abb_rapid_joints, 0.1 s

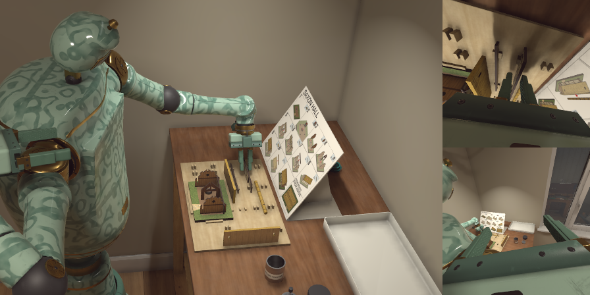R joints 86 66 55 143 -96 144 -5, 108 -295 624, 84 53 -8, 53 -82 20, 110. L joints 30 43 -10 49 99 -99 -68, 452 481 41, 11 -41 -91, 96 27 0, 18. Torso joints 417. Base. Camera 500 -1187 1276, -7 82 -57, 99 11 5
T_ROB_R: MoveAbsJ [86.3,66.2,55.5,143.5,-96.3,144.3,-5.0], vmax, fine, tool0;
T_ROB_R: g_MoveTo 110.0;
T_ROB_L: MoveAbsJ [30.3,42.8,-10.5,49.3,99.3,-99.4,-68.2], vmax, fine, tool0;
T_ROB_L: g_MoveTo 18.1;
Set_torso [417.5];
Set_base [0.0,0.0,0.0];

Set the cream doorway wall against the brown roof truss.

T_ROB_L: MoveAbsJ [30.4,42.6,-10.6,48.9,98.8,-98.9,-68.6], vmax, fine, tool0;
Set_base [0.2,0.0,0.0];
